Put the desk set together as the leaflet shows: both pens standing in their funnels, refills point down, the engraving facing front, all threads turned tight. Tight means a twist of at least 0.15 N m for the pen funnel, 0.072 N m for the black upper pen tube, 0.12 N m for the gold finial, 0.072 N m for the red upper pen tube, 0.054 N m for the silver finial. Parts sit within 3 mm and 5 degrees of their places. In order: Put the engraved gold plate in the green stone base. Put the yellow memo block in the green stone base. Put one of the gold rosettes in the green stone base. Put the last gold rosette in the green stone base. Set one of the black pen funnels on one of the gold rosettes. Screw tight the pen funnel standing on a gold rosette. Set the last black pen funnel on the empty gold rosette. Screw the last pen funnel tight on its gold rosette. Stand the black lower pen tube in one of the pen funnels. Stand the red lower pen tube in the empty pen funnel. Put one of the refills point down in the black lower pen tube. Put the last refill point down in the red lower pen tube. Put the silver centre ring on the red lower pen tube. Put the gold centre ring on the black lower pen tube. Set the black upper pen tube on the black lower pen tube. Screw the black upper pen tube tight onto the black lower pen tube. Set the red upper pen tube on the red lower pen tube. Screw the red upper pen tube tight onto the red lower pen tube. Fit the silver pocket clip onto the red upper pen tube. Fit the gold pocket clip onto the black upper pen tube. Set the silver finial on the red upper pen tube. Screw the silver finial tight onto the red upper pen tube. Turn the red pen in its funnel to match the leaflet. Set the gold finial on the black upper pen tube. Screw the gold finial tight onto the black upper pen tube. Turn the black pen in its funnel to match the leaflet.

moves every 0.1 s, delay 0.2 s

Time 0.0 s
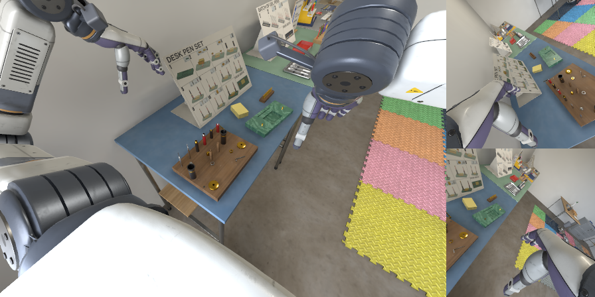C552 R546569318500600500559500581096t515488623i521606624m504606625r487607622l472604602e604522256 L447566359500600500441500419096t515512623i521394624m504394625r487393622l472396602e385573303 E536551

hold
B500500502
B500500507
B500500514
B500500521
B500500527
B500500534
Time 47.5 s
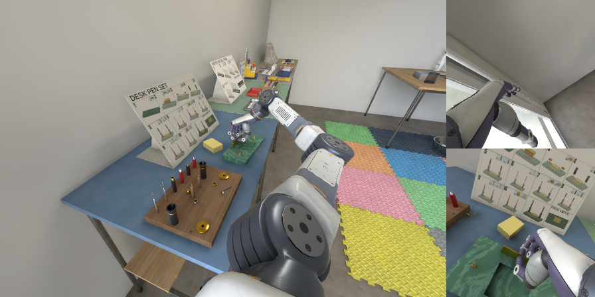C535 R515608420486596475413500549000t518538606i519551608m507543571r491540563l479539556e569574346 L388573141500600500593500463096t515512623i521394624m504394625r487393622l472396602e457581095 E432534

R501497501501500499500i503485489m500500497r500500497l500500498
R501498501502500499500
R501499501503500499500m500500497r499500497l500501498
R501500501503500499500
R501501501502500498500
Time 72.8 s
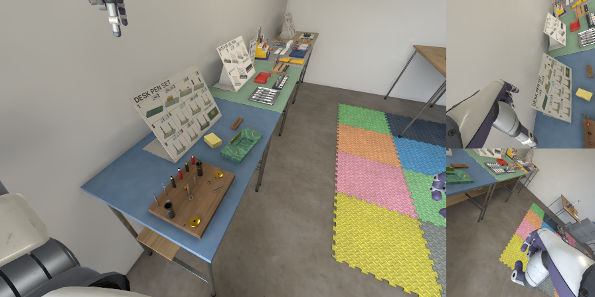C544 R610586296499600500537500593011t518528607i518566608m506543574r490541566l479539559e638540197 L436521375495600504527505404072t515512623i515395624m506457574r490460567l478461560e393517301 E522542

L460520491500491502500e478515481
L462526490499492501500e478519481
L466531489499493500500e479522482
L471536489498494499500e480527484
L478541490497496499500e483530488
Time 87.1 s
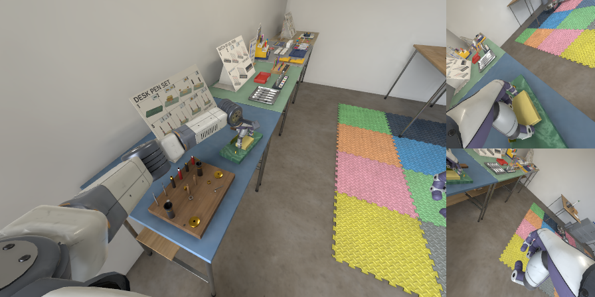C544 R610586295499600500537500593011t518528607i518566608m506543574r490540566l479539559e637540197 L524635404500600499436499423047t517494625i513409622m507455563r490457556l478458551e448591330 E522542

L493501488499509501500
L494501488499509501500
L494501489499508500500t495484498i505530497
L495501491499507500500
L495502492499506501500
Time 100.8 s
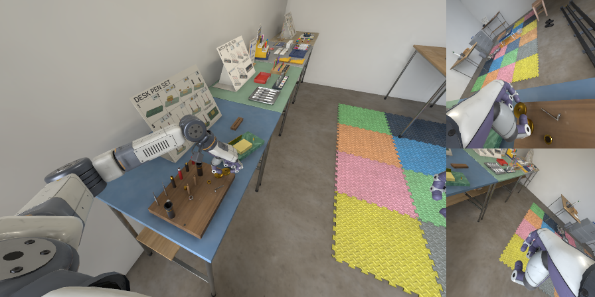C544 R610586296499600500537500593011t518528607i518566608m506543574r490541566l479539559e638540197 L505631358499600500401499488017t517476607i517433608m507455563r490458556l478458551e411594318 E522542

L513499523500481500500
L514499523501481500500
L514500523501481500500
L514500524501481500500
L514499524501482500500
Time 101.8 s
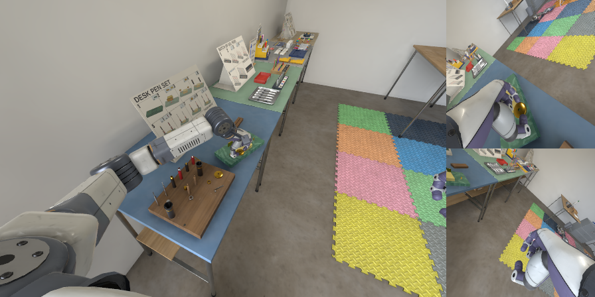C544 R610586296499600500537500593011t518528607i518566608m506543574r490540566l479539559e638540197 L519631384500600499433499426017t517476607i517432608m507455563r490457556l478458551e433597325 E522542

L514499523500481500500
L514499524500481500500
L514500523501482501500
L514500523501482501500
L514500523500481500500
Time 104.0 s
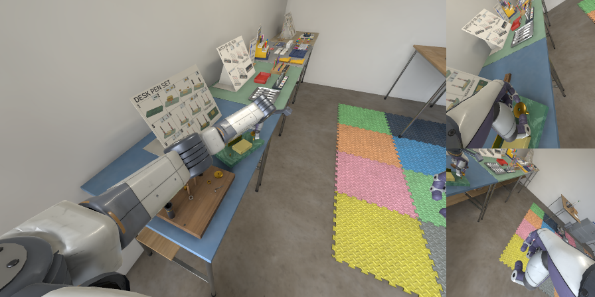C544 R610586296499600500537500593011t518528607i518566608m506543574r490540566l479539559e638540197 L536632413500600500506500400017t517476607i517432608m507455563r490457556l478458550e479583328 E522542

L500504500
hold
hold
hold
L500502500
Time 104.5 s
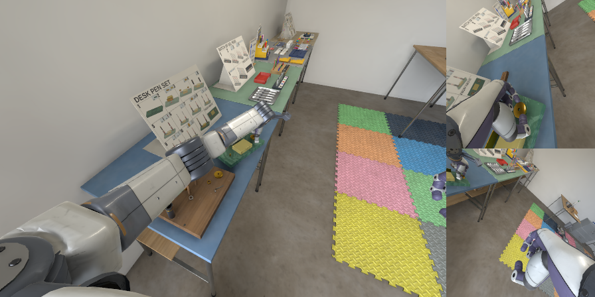C544 R610586296499600500537500593011t518528607i518566608m506543574r490540566l479539559e638540197 L536636413500600500506500400017t517476607i517432608m507455563r490457556l478458550e480584327 E522542

L500504499
L500505499t499489495i502513494
L500505500
L500505500
L500505500
L500504500
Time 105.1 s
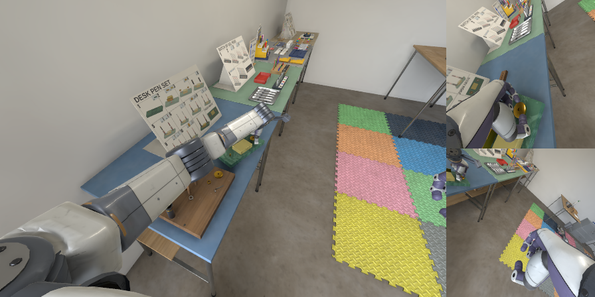C544 R610586296499600500537500593011t518528607i518566608m506543574r490540566l479539559e638540197 L536638412500600500506500400017t516476607i517432608m507455563r490457556l478458550e480585327 E522542

L500503500
hold
hold
Lt500494498i501507497
Lt501500500i500501500
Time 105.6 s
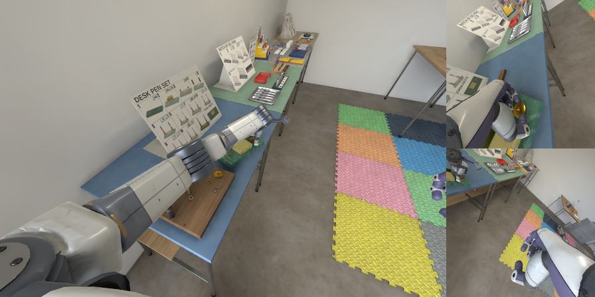C544 R610586296499600500537500593011t518528607i518566608m506543574r490541566l479539559e638540197 L536639412500600500506500400017t516476607i517432608m507455563r490457556l478458550e480585327 E522542

Lt500502500i500498500
Lt499505500i499495500
Lt499507500i499491500m500501503r500501502l500501501
Lt499505500i499494500m500501506r500503503l501502505
Lt501502499i500497499m500502507r500502506l500501504
Lm500500506r500501504l501502504
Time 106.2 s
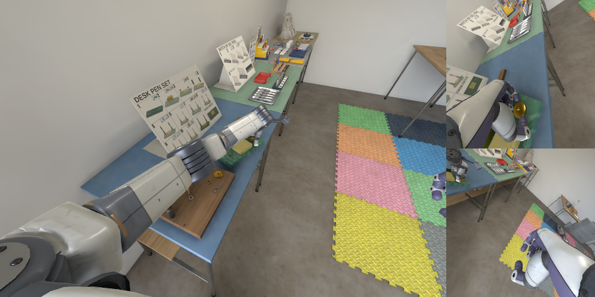C544 R610586296499600500537500593011t518528607i518566608m506543574r490540566l479539559e638540197 L536639412500600500506500400025t516481607i516426608m507456564r490458557l478459551e480586327 E522542

Lm500500505r500500503l500501504
Lm500499504r500500502l501501504
Lr500500502
Lr500500502
Lr500500502l500500501
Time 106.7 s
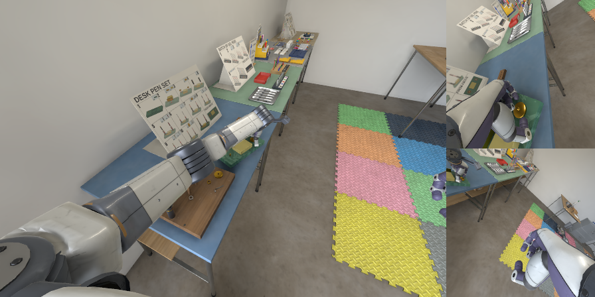C544 R610586296499600500537500593011t518528607i518566608m506543574r490541566l479539559e638540197 L536639412500600500506500400026t517482606i516424607m507457573r490460562l478461557e480585327 E522542

Lr500500502
Lr500500502e497493504
hold
Le497491505
hold
Le498492504
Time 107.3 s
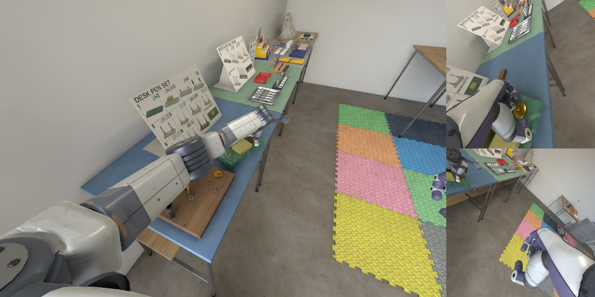C544 R610586296499600500537500593011t518528607i518566608m506543574r490541566l479539559e638540197 L536640412500600500506500400027t517482606i516424607m507456574r490460566l478461559e479583328 E522542

hold
hold
hold
L500489499
L498479497500499500500
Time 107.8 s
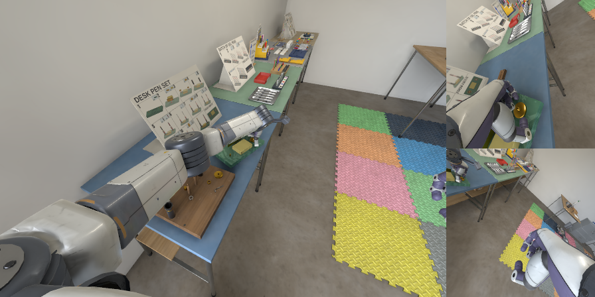C544 R610586296499600500537500593011t518528607i518566608m506543574r490540566l479539559e638540197 L536640412500600500506500400027t517482606i516424607m507456574r490460566l478461559e479581329 E522542

L488482486500494500500
L478492473499489500500
L471497463499486500500
L468497459500484500500
L467498458500484500500e461511500
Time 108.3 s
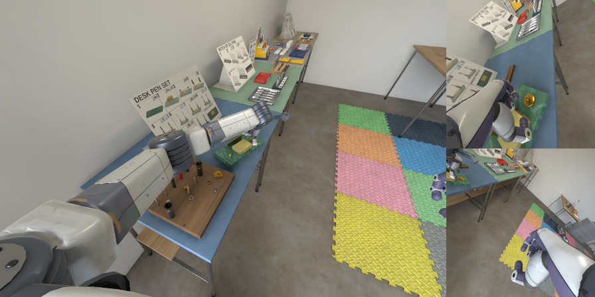C544 R610586296499600500537500593011t518528607i518566608m506543574r490541566l479539559e638540197 L528633402500600500520500402027t517482606i516424607m507456574r490460566l478461559e463584332 E522542

L467499458499484500500
L467499458498484501500
L467498458498484501500
L468498458499484500500e475509494
L469498459499484500500e477507494
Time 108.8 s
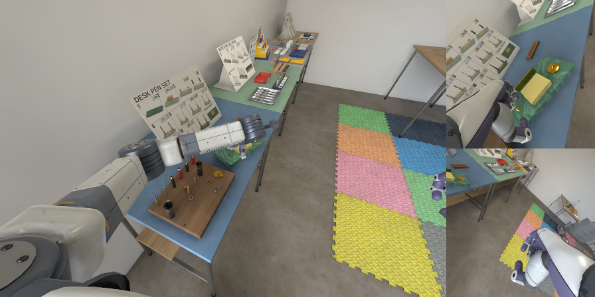C544 R610586296499600500537500593011t518528607i518566608m506543574r490540566l479539559e638540197 L511631379500600501548501412027t517482606i516424607m507456574r490460566l478461559e444591330 E522542

L473499464499486501500e479495499
L478499471499488501500e482476507
L483499478499491501500e486473508
L487500485498494501500e491478506
L493501492e496488503
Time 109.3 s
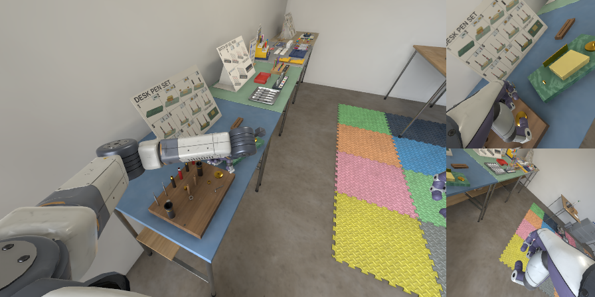C544 R610586296499600500537500593011t518528607i518566608m506543574r490540566l479539559e638540197 L498630362500600502567501426027t517482606i516424607m507456574r490460566l478461559e433585331 E522542

L498500498499499500500
hold
hold
hold
L500506500e501495502
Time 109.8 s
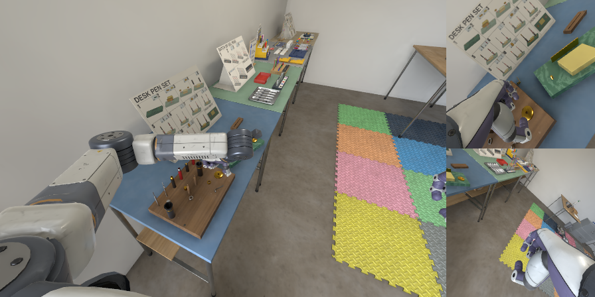C544 R610586296499600500537500593011t518528607i518566608m506543574r490540566l479539559e638540197 L496630360500600500569500428027t517482606i516424607m507456574r490460566l478461559e432582331 E522542

L500512499e500494502
L500514499e501494502
L500514500e501494502
L500513500e500497501
L499511500e501501500
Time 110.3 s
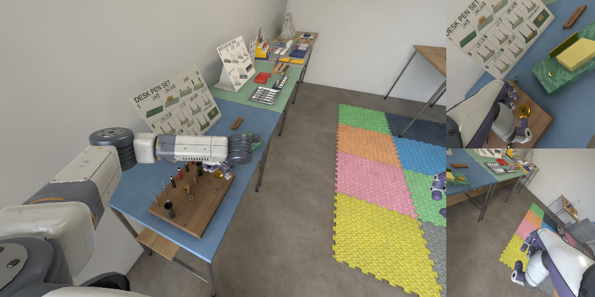C544 R610586296499600500537500593011t518528607i518566608m506543574r490540566l479539559e638540197 L496636359500600500569500428027t517482606i516424607m507456574r490460566l478461559e432579332 E522542

L499507500e500501500
hold
hold
Lt500495500i500506500
Lt500496501i500501500
Lt500496500i501504499m500500499r500500499l501500499
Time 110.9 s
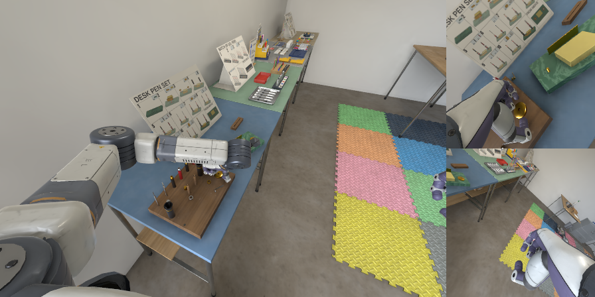C544 R610586296499600500537500593011t518528607i518566608m506543574r490540566l479539559e638540197 L496639359500600500569500428027t517482606i516425607m507456574r490460566l478461559e432579332 E522542

Lt501493500i501505500m500500501r500500501l501500500
Lt500499500i500505501
Lt500499500i500504501r500500501l500500501
Lt500502499i500501499
Lt500497498i501505497m500500498r500500498l500499499
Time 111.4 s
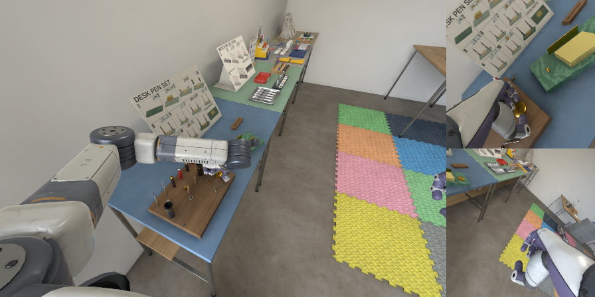C544 R610586296499600500537500593011t518528607i518566608m506543574r490540566l479539559e638540197 L496639359500600500569500428017t517475607i517431608m507456574r490460566l479461559e432579332 E522542

Lt501492497i502508496m500500497r500500497l501500497
Lt501489497i502511496
Lt501489497m500500497r500500497l501500497
Lm500500497r500500497
Lm500500497l500500498
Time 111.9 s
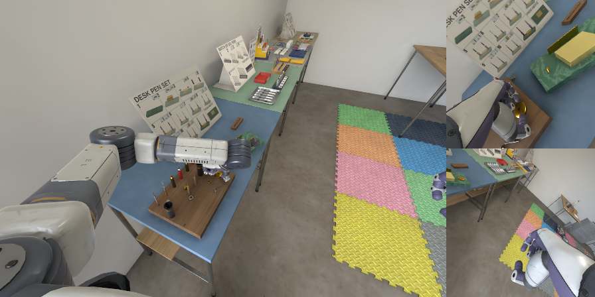C544 R610586296499600500537500593011t518528607i518566608m506543574r490541566l479539559e638540197 L496639359500600500569500428017t517476606i518432607m507456572r490460564l479461557e432579332 E522542

Lm500500497r500500497l500500498
hold
L501499501m500500497r500499497l500499498
L502493504
L505487510m500500497r500499498l500499498e505488504
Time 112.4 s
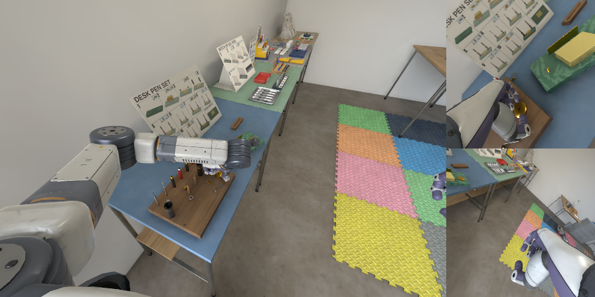C544 R610586296499600500537500593011t518528607i518566608m506543574r490540566l479539559e638540197 L496639359500600500569500427017t518476607i518432608m507456567r490460559l479460554e432579332 E522542

L510486521500502500500e510479507
L514490531500503500500t500489495m500499498r500499498
L517492537500504500500
L517492539500504500500m500499498l500499499
L515492535501503500500r499499499
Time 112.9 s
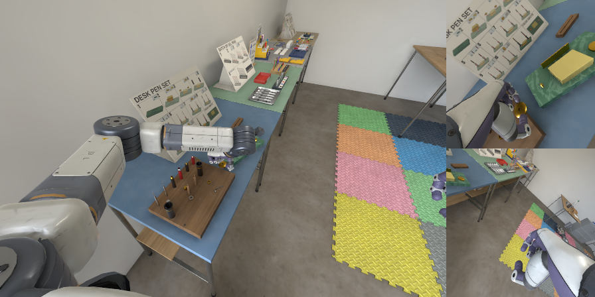C544 R610586296499600500537500593011t518528607i518566608m506543574r490541566l479539559e638540197 L501633372500600499566500425017t518476607i517432608m507455564r490458557l479460552e438573335 E522542

L513494528501503500500e518493503
L510496520
L506497514
L503499507
hold
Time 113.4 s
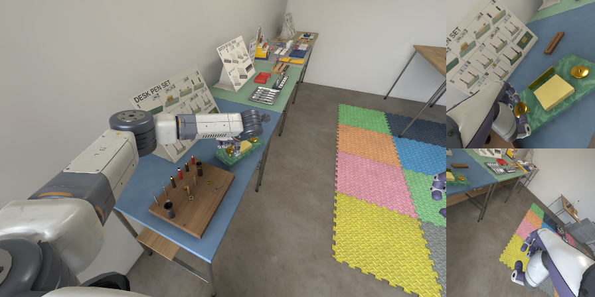C544 R610586296499600500537500593011t518528607i518566608m506543574r490540566l479539559e638540197 L507630386499600500563500422017t518476607i517432608m507455562r490458556l478459551e447570336 E522542

L500500500500501500500
hold
hold
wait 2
L499506498500500499500
L498513496
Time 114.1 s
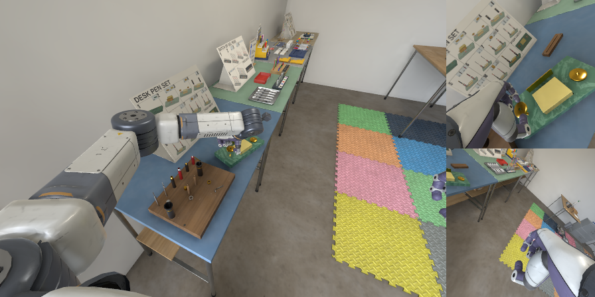C544 R610586296499600500537500593011t518528607i518566608m506543574r490540566l479539559e638540197 L508630386500600500562500422017t518476607i517432608m507455562r490458556l478459551e447570336 E522542

L499513497
L500508500
L500504500
hold
hold
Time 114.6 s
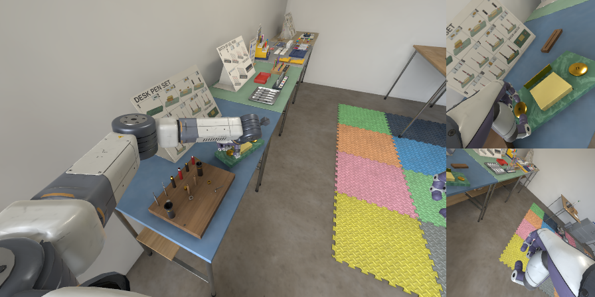C544 R610586296499600500537500593011t518528607i518566608m506543574r490540566l479539559e638540197 L507635385500600500562499422017t518476607i517432608m507455562r490458556l478459551e446573336 E522542

hold
L500501500
L500502500
L500504500
L500505500
L500506500
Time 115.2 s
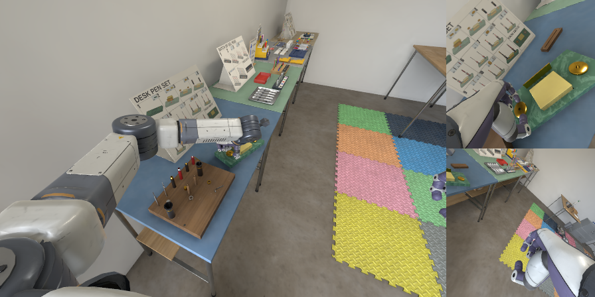C544 R610586296499600500537500593011t518528607i518566608m506543574r490540566l479539559e638540197 L507636385500600500562499422017t518476607i517432608m507455562r490458556l478459551e446574336 E522542

L500506500t499489496i502512495r500499500
L500505500
L500503500
L500502500
hold
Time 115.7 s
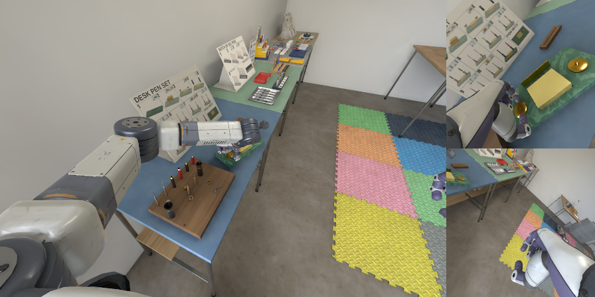C544 R610586296499600500537500593011t518528607i518566608m506543574r490541566l479539559e638540197 L507639385500600500562499422017t518476607i518432608m507455562r490457556l478459551e447575335 E522542

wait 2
Lt500494498i501506498
Lt499500500i500501500
Lt500502500i500498500
Lt499505500i499495500
Lt499507500i499491500m500501503r500501502l500501501
Lt499505500i499494500m500501506r500500504l501503503
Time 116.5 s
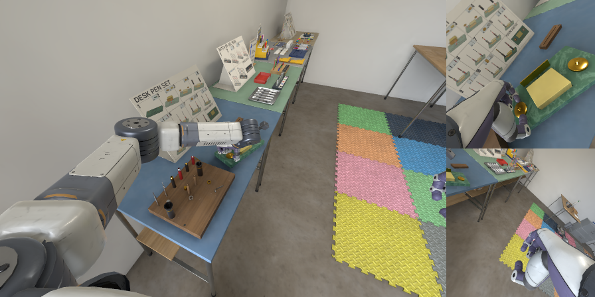C544 R610586296499600500537500593011t518528607i518566608m506543574r490541566l479539559e638540197 L507639385500600500562499422018t517476607i518432608m507455562r490457556l478459551e447575335 E522542

Lr500502506l501502505
Lt500500499i500500499m500500506r500501503
Lm500500506r500503504
Lm500500505r500502503l500499503
Lr500501503l500500504
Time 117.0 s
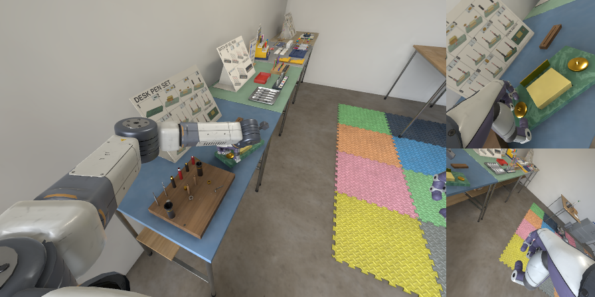C544 R610586296499600500537500593011t518528607i518566608m506543574r490540566l479539559e638540197 L507639385500600500562499422027t516482607i517425608m507456571r490459562l479461556e447575335 E522542

Lm500500502r500500502l500501502
Ll500500501
L500496500r500499501l501500501
L500490500
L500486500
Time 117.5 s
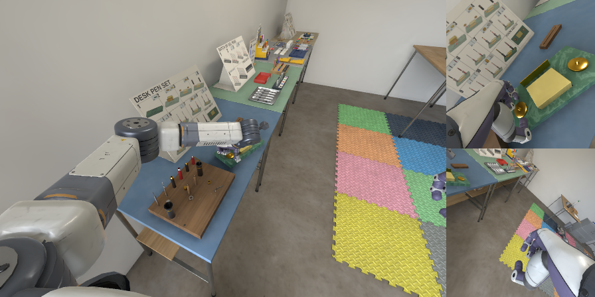C544 R610586296499600500537500593011t518528607i518566608m506543574r490540566l479539559e638540197 L507639385500600500562499422027t516482606i517425607m507456574r490460565l478461559e447575335 E522542

L500484500
L500487500e499491502
hold
hold
hold
